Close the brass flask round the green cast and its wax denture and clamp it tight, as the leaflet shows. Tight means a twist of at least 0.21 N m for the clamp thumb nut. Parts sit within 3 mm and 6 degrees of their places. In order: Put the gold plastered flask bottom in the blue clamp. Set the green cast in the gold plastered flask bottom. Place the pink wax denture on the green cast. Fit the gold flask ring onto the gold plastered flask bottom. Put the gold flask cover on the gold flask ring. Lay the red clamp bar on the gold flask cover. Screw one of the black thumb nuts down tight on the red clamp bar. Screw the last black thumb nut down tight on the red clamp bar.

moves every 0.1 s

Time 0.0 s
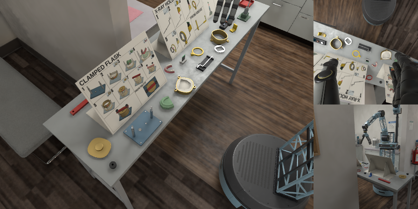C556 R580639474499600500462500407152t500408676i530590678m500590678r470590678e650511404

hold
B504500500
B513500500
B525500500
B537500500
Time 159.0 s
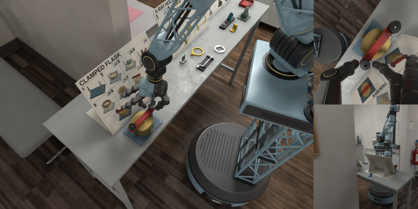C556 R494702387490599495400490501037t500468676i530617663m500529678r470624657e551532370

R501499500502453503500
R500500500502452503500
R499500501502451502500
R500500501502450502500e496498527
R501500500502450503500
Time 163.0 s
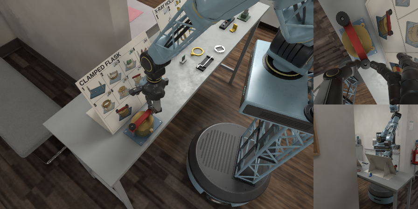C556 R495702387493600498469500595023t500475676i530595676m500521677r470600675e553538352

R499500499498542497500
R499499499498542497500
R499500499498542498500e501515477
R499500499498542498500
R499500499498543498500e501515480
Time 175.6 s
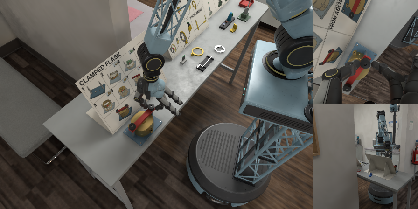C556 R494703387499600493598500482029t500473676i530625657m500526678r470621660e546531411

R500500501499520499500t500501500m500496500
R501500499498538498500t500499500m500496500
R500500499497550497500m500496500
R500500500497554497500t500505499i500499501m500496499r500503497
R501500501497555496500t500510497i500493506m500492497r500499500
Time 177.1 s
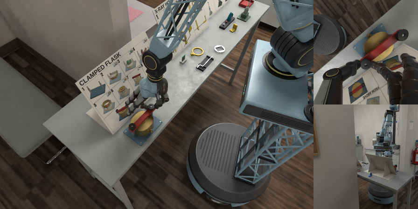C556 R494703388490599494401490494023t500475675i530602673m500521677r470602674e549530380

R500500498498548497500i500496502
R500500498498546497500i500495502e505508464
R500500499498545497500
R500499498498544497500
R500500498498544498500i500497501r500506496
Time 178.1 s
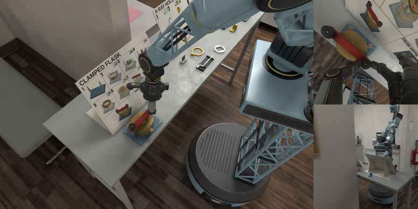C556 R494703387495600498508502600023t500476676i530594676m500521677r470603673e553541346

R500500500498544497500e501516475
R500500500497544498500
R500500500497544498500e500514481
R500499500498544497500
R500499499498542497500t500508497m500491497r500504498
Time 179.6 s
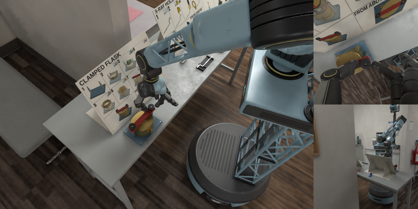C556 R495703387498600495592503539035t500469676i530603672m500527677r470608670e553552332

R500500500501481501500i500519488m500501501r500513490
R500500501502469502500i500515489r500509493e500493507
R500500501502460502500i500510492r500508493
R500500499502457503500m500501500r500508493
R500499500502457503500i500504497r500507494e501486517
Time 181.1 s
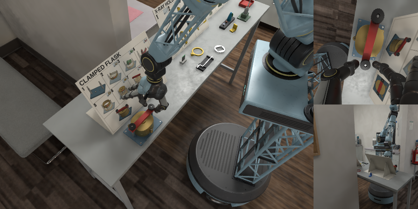C556 R494703387491599496409493541037t500469676i530625657m500529678r470625657e551533365

R501500500502454503500
R501499500502453503500
R500499500502451503500e496495531
R500500500502450503500
R500500500502450503500
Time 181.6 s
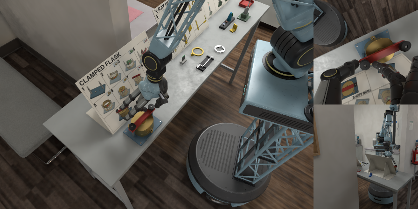C556 R494703387490599492413488452037t500469676i530625657m500529678r470625657e549530382

R500500501502449503500
R500499501503449503500
R500500500503450503500
R501500500502450502500e497501521
R500500501502449502500
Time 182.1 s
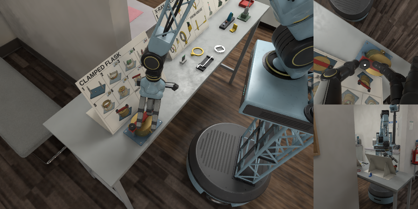C556 R495703387494599490491489401037t500469676i530625657m500529678r470625657e548529396

R500500500502449503500
R500500500502450503500
R500500501502450503500
R500500501502450503500e498502514
R500499500503450503500
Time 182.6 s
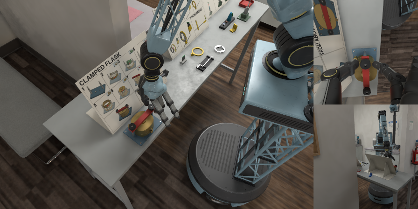C556 R495703387498600491577496437037t500469676i530625657m500529678r470625657e546531406

R500499499503450503500t500501500m500499500
R500500500502460503500t500505500m500495500
R500500501501474502500
R500500500500488501500t500505500m500495500
R500500499500497500500t500505500m500495500
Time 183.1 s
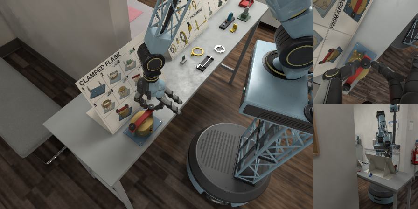C556 R494703387498600493599501485028t500473676i530625657m500524678r470625657e546532412

R500500500t500501500m500498500
Rt500505498i500499501m500492497r500498502
Rt500513495i500496504m500480492r500493506
R501500500500508499500t500522491i500492507m500469486
R500500500499518499500t500522491i500491507m500468485r500492506
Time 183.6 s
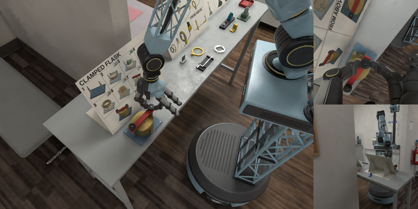C556 R494703387499600493597499477022t500475675i530620661m500521677r470619662e545532411

R500500500498532498500t500523491i500492507r500492506
R501499500498544498500i500492506m500468485r500492506
R501499500498550497500i500492505r500492505e503496482
R501499499497551497500i500492505r500492505
R501499499497551497500i500493504r500492505
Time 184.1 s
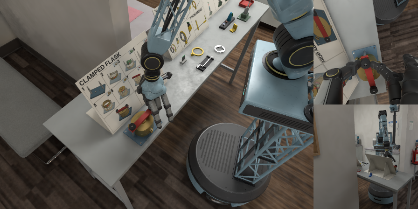C556 R494703387496599490546493412021t500476675i530607670m500521677r470607670e546530405

R501499499497551497500i500492504r500492505e503498480
R501500499497551496500i500493504r500492504
R501499498497552496500i500493503
R501499498497552497500i500494503r500496502
R501500498497551497500r500496502e504499477
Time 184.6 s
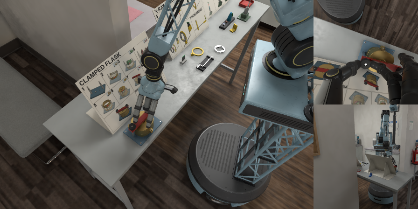C556 R494703387492599491452488413021t500476675i530597675m500521678r470598675e548529394

R501500498497551497500
R500499498497551497500
R500499498497551497500
R500499498497551498500e504503470
R500499498497543498500
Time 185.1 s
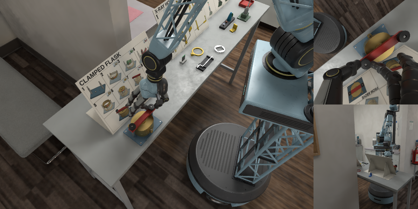C556 R494703387491599494401490490021t500476675i530596676m500521678r470595676e550530378

R499499498498533499500
R499499499499528499500
R499499498499528499500
R499499498499528499500e504505478
R499499499498527499500
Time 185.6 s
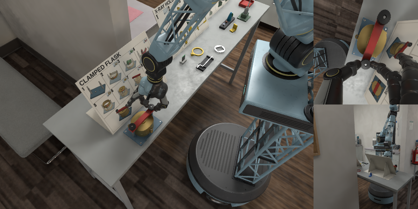C556 R494703387491599496410493543021t500476675i530596676m500521678r470595676e551533367

R499499499498527499500
R499499499499527498500e503507478
R499499499499527498500
R499499499499527499500e503508478
R499499500498527499500
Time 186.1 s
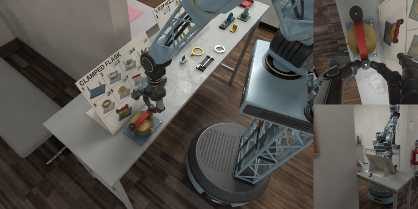C556 R494703387492600498443497582021t500476675i530596676m500521678r470595676e552536357

R499499499499527498500
R499499499499528498500
R499499500499528499500
R500499500498527499500e502509483
R500499500498527498500
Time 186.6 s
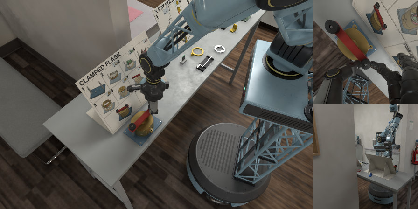C556 R494703387494600498491501600021t500476675i530596676m500521677r470595676e553541347

R499499500498528498500
R500499500498528498500
R500499500498528498500
R500499500499527498500e502510485
R501499500499527499500
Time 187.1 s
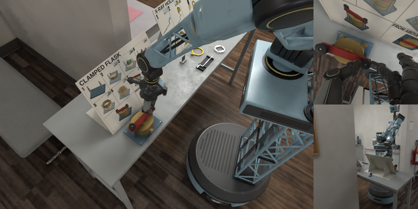C556 R494703387497600498542503591021t500476675i530596676m500521677r470595676e553546339

R501499500498528499500
R500499500498522499500
R500499500499514499500e500505492
R500499500499511499500
R500500500500498500500
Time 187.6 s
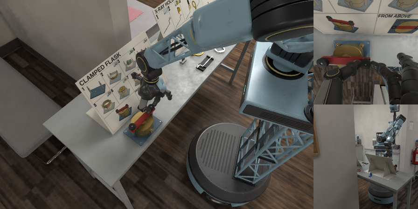C556 R494703387498600497567503575021t500476675i530596676m500521677r470595676e553549335

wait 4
Rt500516494i500499500m500475489
Rt500506498m500491497
Rt500499500i500501500m500500501
Ri500501500m500501500
Rt500499500
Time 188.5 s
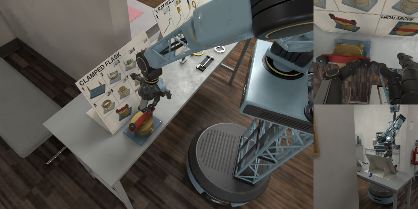C556 R494703387498600497562503578026t500474676i530596676m500523678r470595676e553549336

Rm500500499
Rt500497500m500502500
Rt500493500i500509495m500507500r500510495
Rt500488500i500517490m500512500r500517491
Ri500522486r500521487
Ri500517488r500519487
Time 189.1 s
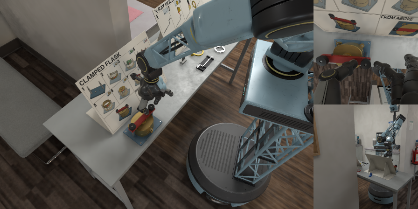C556 R494703387498600497563504578047t500464676i530614666m500534678r470613667e553549336

Rt500497500i500513490m500502500
R500498500r500508493
R500490500i500505496r500504496
R501481500r500503497
R501469500r500505496
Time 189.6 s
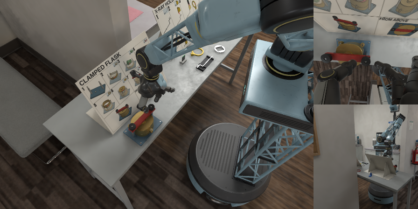C556 R495697387497600497562504578050t500462676i530624658m500535678r470620661e556546336

R500458500
R500450500e532476502
R500448501e533478502
R500457500e527483502
R500470500
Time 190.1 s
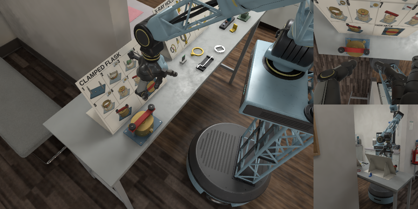C556 R495673387497600497562504578050t500462676i530624657m500535678r470625657e572534338

R500485501
R500495501
hold
hold
hold
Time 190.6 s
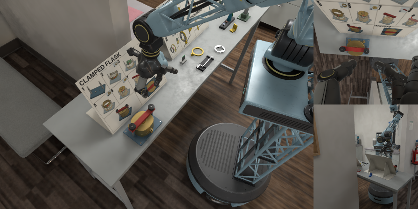C556 R495671387498600497562504578050t500462676i530624657m500535678r470625657e574532338

hold
hold
hold
hold
hold
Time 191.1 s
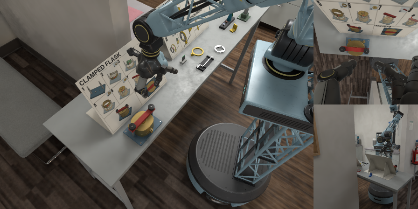C556 R495671387498600497562504578050t500462676i530624657m500535678r470625657e574532338

done
